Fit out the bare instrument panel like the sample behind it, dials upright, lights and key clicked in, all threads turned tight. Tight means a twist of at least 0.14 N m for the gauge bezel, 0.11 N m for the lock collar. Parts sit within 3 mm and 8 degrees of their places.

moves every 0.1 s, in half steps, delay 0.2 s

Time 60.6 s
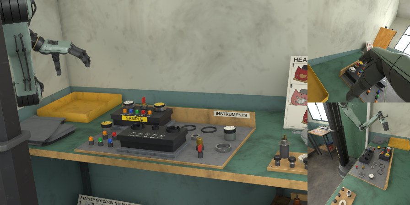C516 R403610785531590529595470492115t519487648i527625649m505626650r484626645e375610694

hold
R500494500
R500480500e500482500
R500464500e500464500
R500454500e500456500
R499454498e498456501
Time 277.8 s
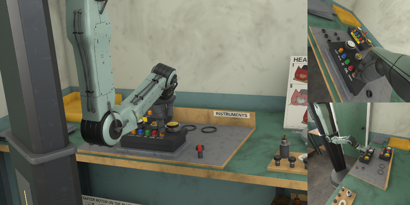C516 R492656695500600501495499600000t519547649i523560650m508552582r487550573e452615594

R506482499497506499500t501500500i499505500m500500507r500499506
R514470498501518497500t501496500i499508500r500500505
R531472491505540498500t501493499i498515501m500500503r500500503
R546482484509562496500t501491499i499512499
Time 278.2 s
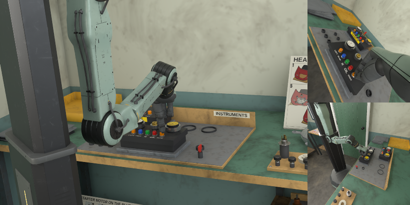C516 R493653695500600500499500600000t519546649i522562650m508552588r487548578e452615594

R547490484510568493500t500493500
R538494483511564495500
R532498484509560496500
R529498481509558496500
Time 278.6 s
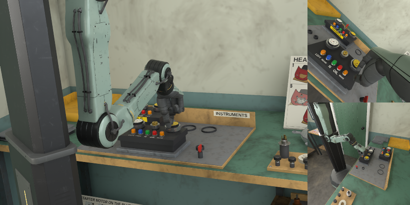C516 R503650692504600506542493591007t519537648i521575650m508552590r487548580e448615587

R526498480512558497500
R525498478513558499500
R522502475511558500500
R521502473513560501500
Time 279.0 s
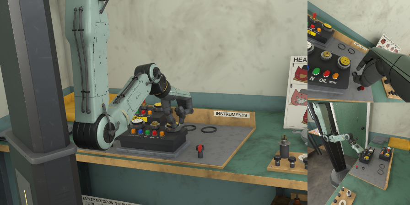C516 R510649687509599512580486558008t519536649i521575650m508552590r487548580e448614582

R520502472513562501500
R521504467514564503500
R521506463517566504500
R520508461518564505500
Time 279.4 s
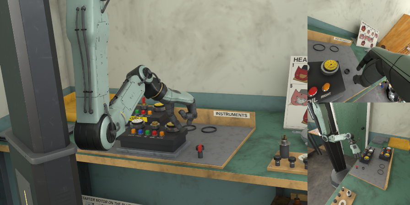C516 R514649682514598516596483520008t519536649i521575650m508552590r487548580e449614582

R517510460516560506500
R513512466511548504500
R510512474508534503500
R505512482505520502500
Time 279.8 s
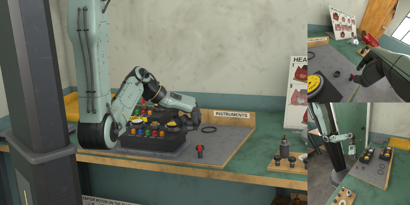C516 R519651673519596522595488470008t519536649i521575650m508552590r487548580e450614585

R502510490501510502500
R501506497501506502500
hold
hold
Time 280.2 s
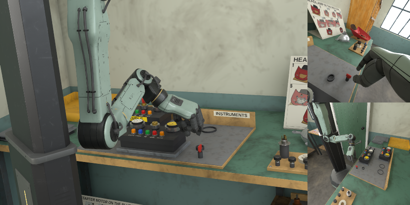C516 R519653670520595523591490459008t519536649i521575650m508552590r487548580e451615585

hold
hold
R507508506495500502500
R513514514488500507500
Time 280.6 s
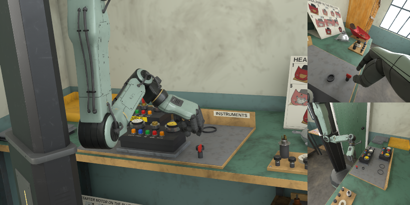C516 R519653670520595523591491459008t519536649i521575650m508552590r487548580e451615585

R517520519481500512500
R520524522476500515500
R522532521474502516500
R517540519476502515500
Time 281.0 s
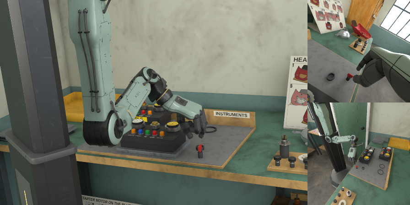C516 R523659674511599508591493460008t519536649i521575650m508552590r487548580e454615597

R509540511484500509500
R503534503t500503500
R499522498t500506500i500497501
R499512498t500506500
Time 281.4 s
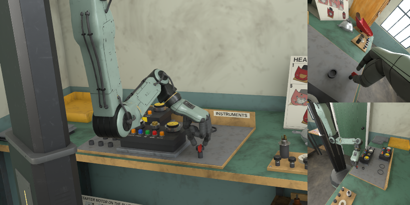C516 R525667676505600498592495461007t519538649i521575650m508552590r487548580e458615606

R500506500t500505500i500495500
R500504500t500505500i501493500
Rt500505500i501493500
R500500500t500505500i501494500
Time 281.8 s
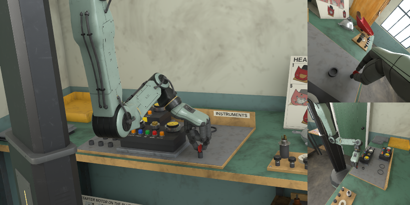C516 R525668675505600498592494460000t519544649i521570651m508552590r487548580e458615606

Rt500501499
Rt501507497i501492497m500500498r500500499
Rt501512495i502487494m500499496r500500496
R500492500t502516495i503485494
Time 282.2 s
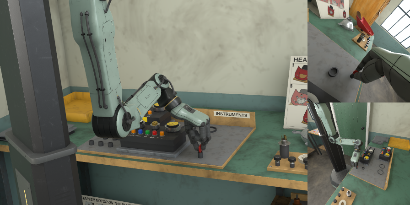C516 R525668675505600498592494461000t519545649i522566651m508552589r487548579e458615606

R498482501500498500500m500500496r500500496
R494464507500490500500t502515495m500500496r500500497
R487450515498478501500t502514495m500500496r500500497
R473448529499454503500i501485494m500500496r500501497
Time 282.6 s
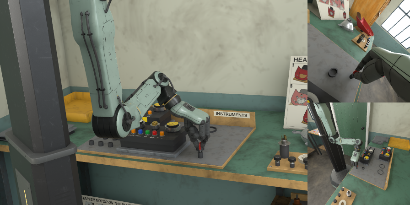C516 R524663677505600498594494466000t519547648i523566650m508552583r487549574e458615605

R462456538498430505500
R460464539497420503500t503514495m500500496r500501497
R463468536499420503500
R468474531502424504500m500501497r500501497
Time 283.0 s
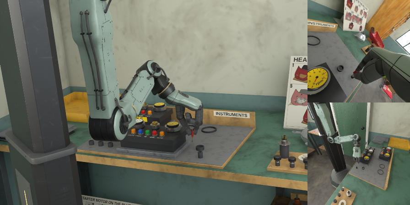C516 R517654684504600498599496510000t519547648i522566650m508552579r487550571e455615599

R472478530502428504500
R473478529502430504500
R475480528502430504500m500501499r500501499
R475482528502430504500
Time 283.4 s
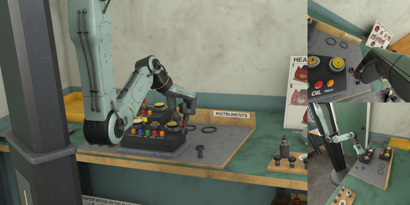C516 R510648691502600499575499566000t519547648i522566650m508553577r487551568e453615594

R474482526502432504500
R474484526502432504500
R475484528502430504500
R472482532502426504500
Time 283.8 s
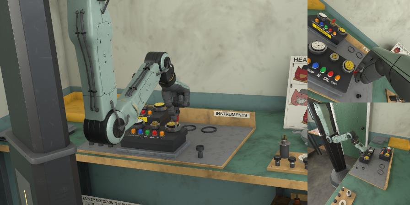C516 R504645696501600500538500593000t519547648i522566650m508554576r487551568e455615597

R469482533502422505500
R468482536502420505500
R465482539503418503500
R459484542503416503500
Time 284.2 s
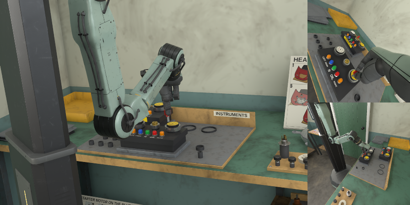C516 R498641704499600501480499598000t519547648i522566650m508554576r487551568e463614609

R456492545504420505500
R459504542502432504500
R469514533502448504500
R483520516502468504500
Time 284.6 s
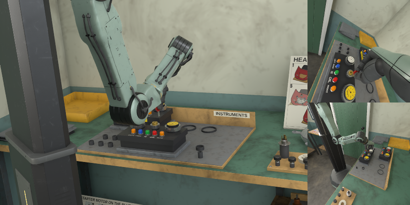C516 R489639713497600502429496570000t519547648i522566650m508554576r487551568e472610625

R495520504501486502500
R500514500
R500506500500498500500
Rt504515495
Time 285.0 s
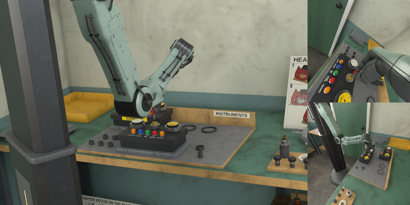C516 R486643715495600502419495558000t519547648i522566650m508554576r487551568e474609629

hold
hold
hold
R499500498
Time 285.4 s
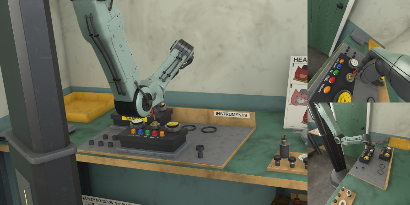C516 R486643716495600502418495558000t519547648i522566650m508554576r487551568e474608629

hold
hold
R501504502
R501508502
R500510500
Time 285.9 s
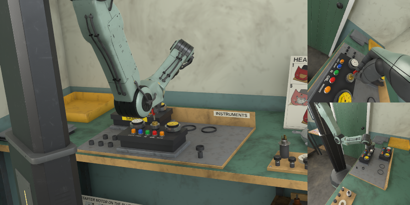C516 R486644715495600502419495558000t519547648i522566650m508554576r487551568e474609629

R500510500
R500508500
R500504500
hold
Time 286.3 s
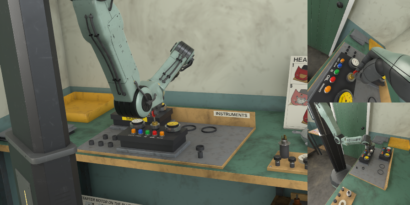C516 R486646716495600502419495558000t519547648i522566650m508554576r487551568e474609629

hold
R500506500t505517494i503484494
R500512500t505519493i503482493
R499516498
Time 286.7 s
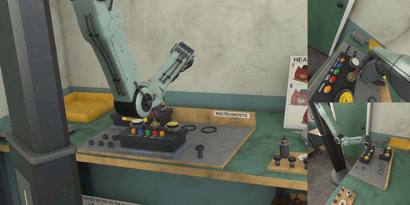C516 R486647716495600502419495558000t519547648i522566650m508554576r487551568e474609629

R501520497i503481492
R502520499t505519493
R500516500
R500514500
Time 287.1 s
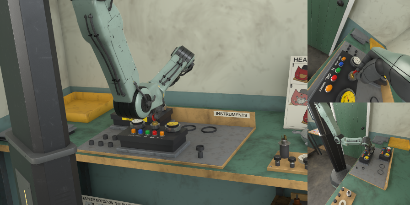C516 R486650715495600502419495558000t519547648i522566650m508554576r487551568e473609628

R500510500
R500510500
hold
hold
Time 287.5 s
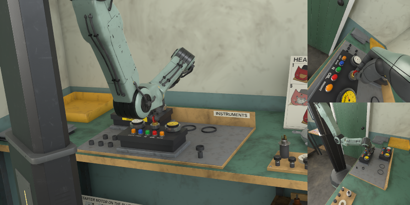C516 R486651715495600503419495558000t519547648i522565650m508554576r487551568e473609628

R500504500
R500500500
R500500500500498500500
R500500500500494500500
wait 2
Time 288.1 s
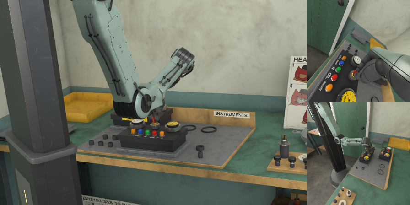C516 R486651715495600502417495556000t519547648i522565650m508554576r487551568e474609629

R500498500t504515495i502486495
Rt502505499i501495499
Rt500499500i500501500
hold
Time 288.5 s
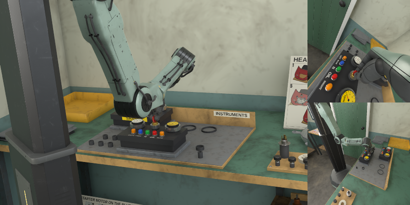C516 R486651715495600502417495556000t519546648i522566650m508554576r487551568e474609629

hold
Rt500500499i500501500
Rt500497500i499503500
Rt501493500i499507499m500499503r500499503
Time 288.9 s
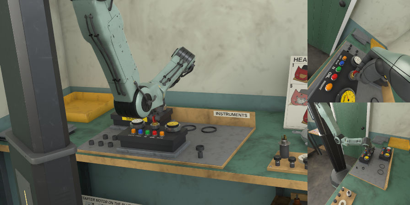C516 R486651715495600502417495556000t519545649i522568650m508554576r487551568e474609629

Rt500492500i499508499m500500505r500497507
Rt500495500i499506500m500497507r500497508
R500498500m500499508r500499507
R500492500m500501505r500500505
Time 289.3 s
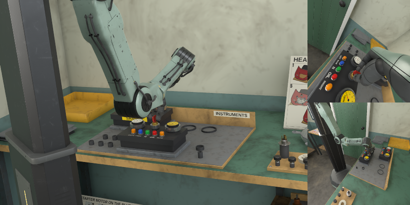C516 R486651715495600502417495556008t519537648i521575650m508552581r487549574e474609629

R500482500t500498500i500502500m500502504
R505468491502502499500t500494500i499505500m500500503r500500502
R511456480505508498500t500491500i499508500m500500503
R522456460510518493500t500489500i499510500
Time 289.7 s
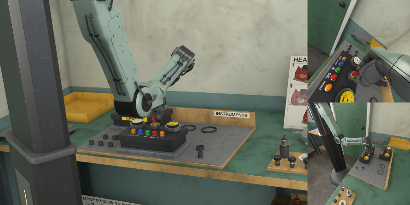C516 R486648715495600503417495556010t519536648i521578650m508553587r487549579e474609629

R531462441516526491500t500490500i499509500
R534468433519532489500
R534474433519534489500i500503500
R531478441518528492500
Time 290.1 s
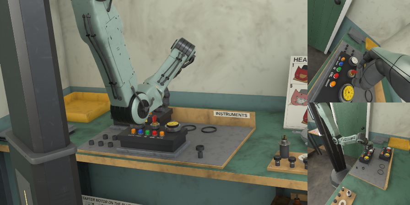C516 R493637704503599515429492570029t519523648i519589650m508553589r487549579e468613615

R528482449516524493500
R522488460511518495500
R518492470507510497500
R512496482504504498500
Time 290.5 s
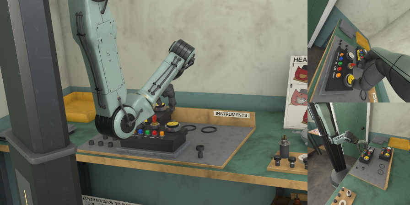C516 R499633694512596525441486580031t519522648i520591650m508553589r487549579e459615601

R507498491
R502500495500502500500
hold
R500500500
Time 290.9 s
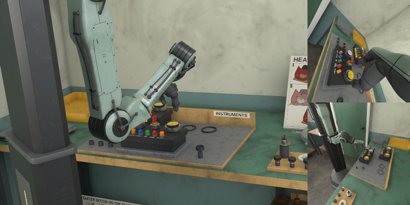C516 R501632691513595527444485581031t519522648i520591650m508553589r487549579e457615600

hold
hold
hold
hold
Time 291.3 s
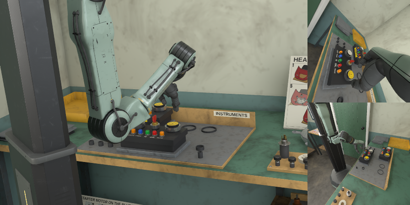C516 R501632690513595527444485582031t519522648i520591650m508553589r487549579e457615600

hold
hold
hold
hold
